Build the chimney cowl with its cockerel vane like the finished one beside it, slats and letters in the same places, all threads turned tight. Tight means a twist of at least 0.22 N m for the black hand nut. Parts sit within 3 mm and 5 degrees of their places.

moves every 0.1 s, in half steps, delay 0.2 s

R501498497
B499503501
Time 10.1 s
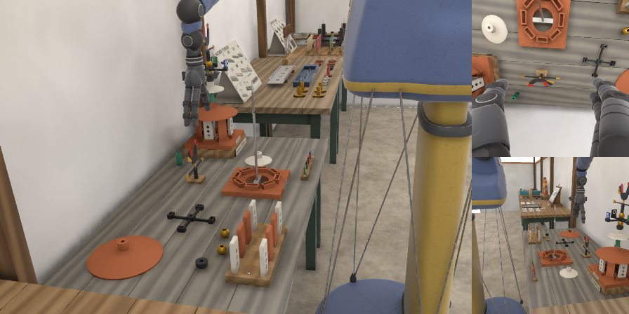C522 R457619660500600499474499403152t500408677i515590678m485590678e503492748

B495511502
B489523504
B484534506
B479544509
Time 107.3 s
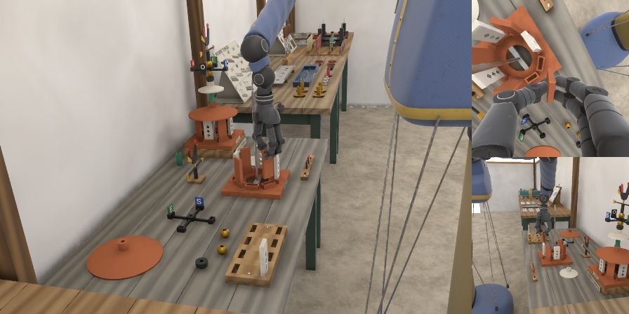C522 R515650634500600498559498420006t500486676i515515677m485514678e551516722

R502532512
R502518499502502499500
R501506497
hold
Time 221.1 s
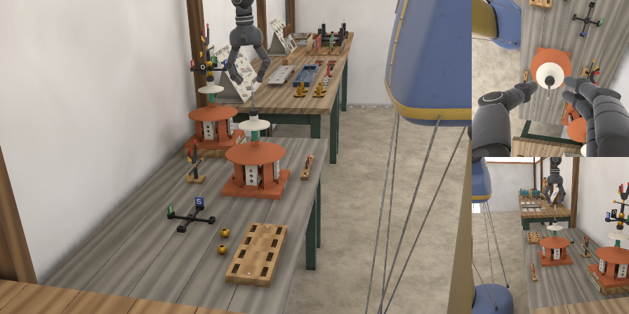C522 R502590645502600500401502511046t500465677i515534678m485534678e564477726

R479568409498474501500
R480566411499474503500e416534447
R480568411499474503500e419532446
R480568411499476503500e422540442
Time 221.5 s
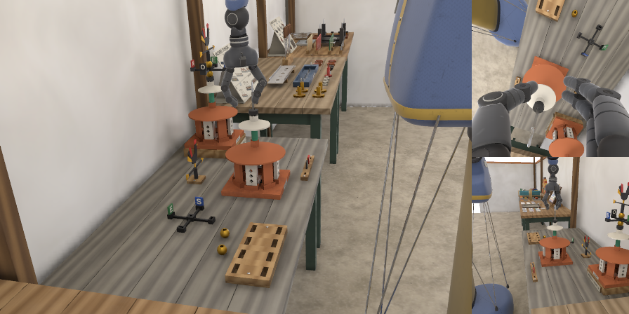C522 R498603629503600500400503493046t500465677i515534678m485534678e548481717

R480570411498476501500e424546438
R478568412499476503500e428548436
R480568411499478503500e431550434
R480568411499478503500e435550433
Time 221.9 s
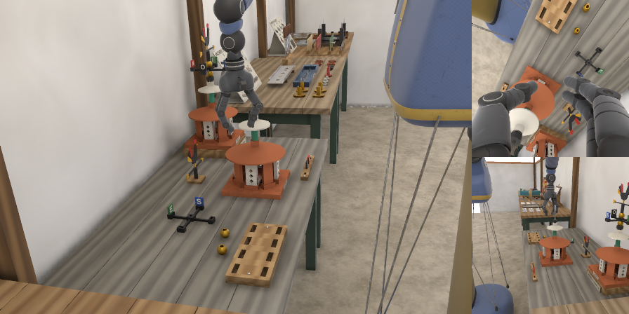C522 R493618610502600501403503475046t500465677i515534678m485534678e529488703

R480568411499476503500e439554428
R480568411498476501500e444552428
R478568412498476501500e447556422
R478566412497476504500e454552425
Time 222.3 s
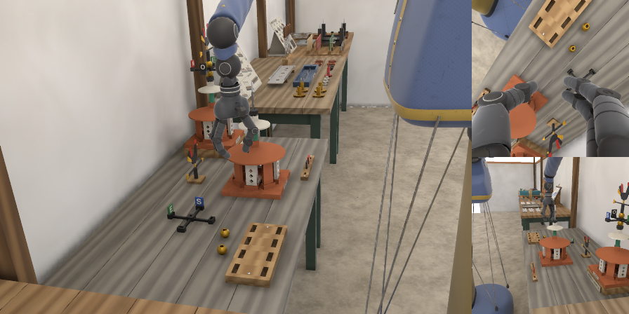C522 R488633592501600501409502459046t500465677i515534678m485534678e514498686

R481572413499476503500
R479566414499476503500
R481572413499476503500e464558415
R479570414499474503500e468550413
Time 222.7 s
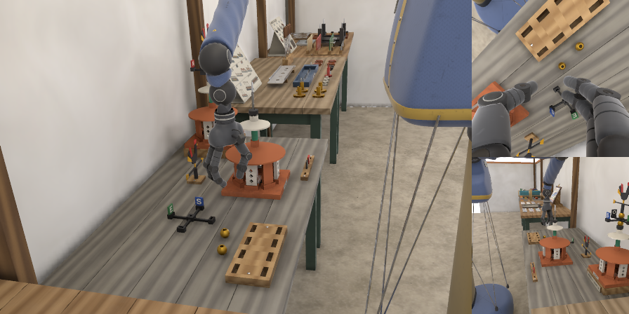C522 R483650571501600501419501442046t500465677i515534678m485534678e501512663

R478570416499474503500e473550415
R480574420498474501500e478554416
R482576428499472503500e485556424
R486572439497474504500e490552435
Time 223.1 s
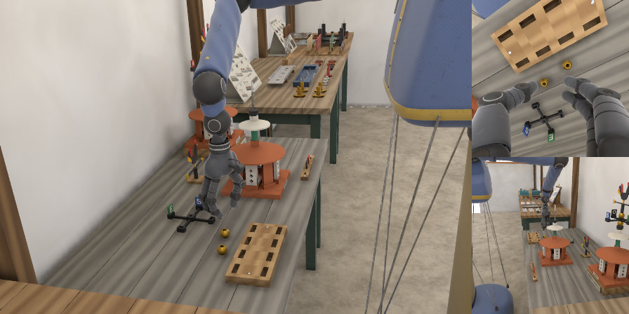C522 R479663556501600500429501429046t500465677i515534678m485534678e496520648

R493558461499480503500
R497540481498490501500
R502518495498496501500
hold
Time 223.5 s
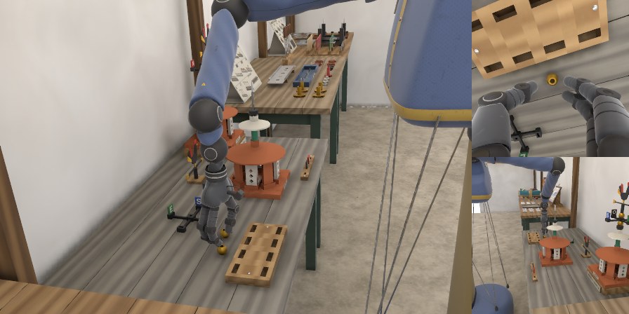C522 R476678545500600500442500418046t500465677i515534678m485534678e493530633

hold
hold
R499498498
hold
R502502499
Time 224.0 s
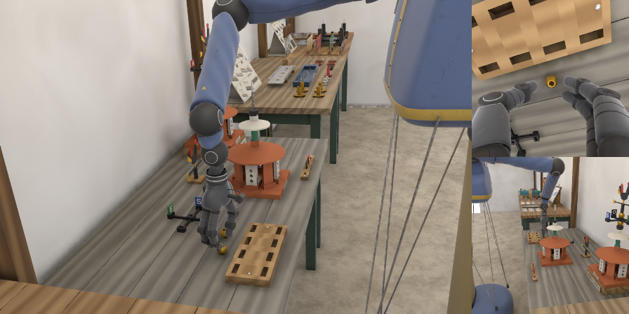C522 R476679545500600499443499418046t500465677i515534678m485534678e493532633

R502508499
R502520499
R501534497
R503536496501500502500e502528483
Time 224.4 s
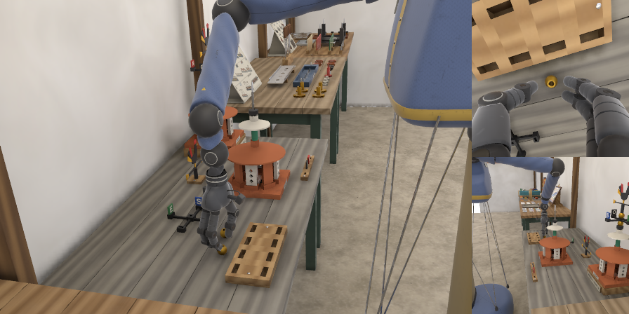C522 R476680545500600499443499418046t500465677i515534678m485534678e493533633

R501528497e501520486
R501514497
hold
hold
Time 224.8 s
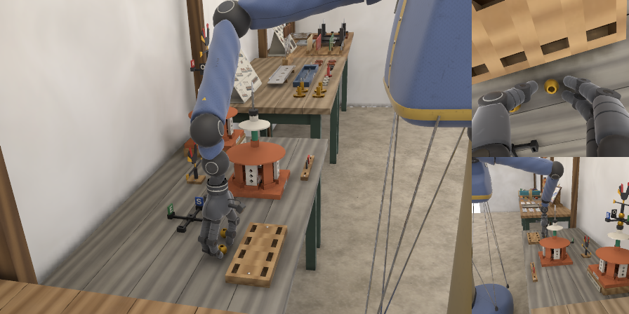C522 R476688545499600500443499418046t500465677i515534678m485534678e494538630

hold
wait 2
R499500498
hold
hold
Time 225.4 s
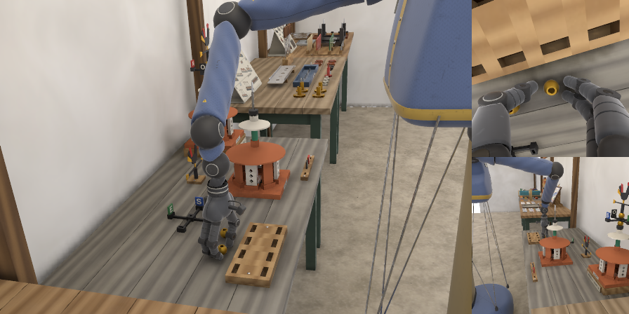C522 R476688545499600499443499418046t500465677i515534678m485534678e494538630

R502498499t500504500i500496500m500496500
Rt500505500i500495500m500495500
Rt500505500m500495500
Rt500505500i500495500m500495500
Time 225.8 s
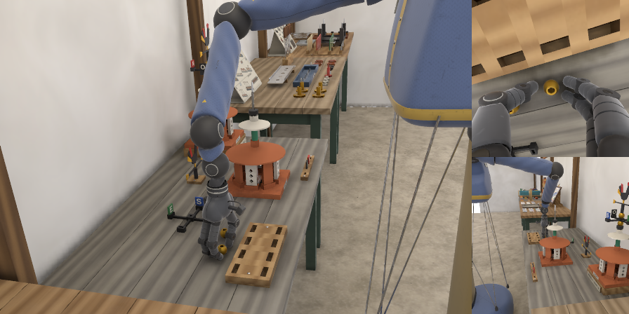C522 R476688545499600499443499418043t500467677i515532678m485532678e494538630

Rt500505500i500495500m500495500
Rt500505500m500495500
Rt500505500i500495500m500495500
Rt500505500i500496500m500495500
